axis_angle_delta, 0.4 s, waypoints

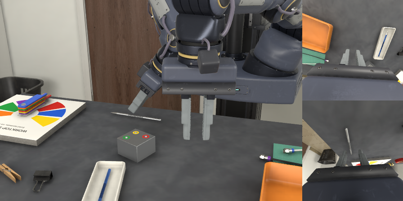R 441 -124 43, 6 -57 -82, 99 10 0, 36. L 694 139 138, 0 0 -100, 40 -92 0, 20. Camera 1200 328 411, -82 -44 -38, -47 88 -2

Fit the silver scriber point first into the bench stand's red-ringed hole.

right position: -0.9 -0.3 -2.3; rotation: -0.13 0.99 0.04 0.1
left position: 0.0 0.0 0.0
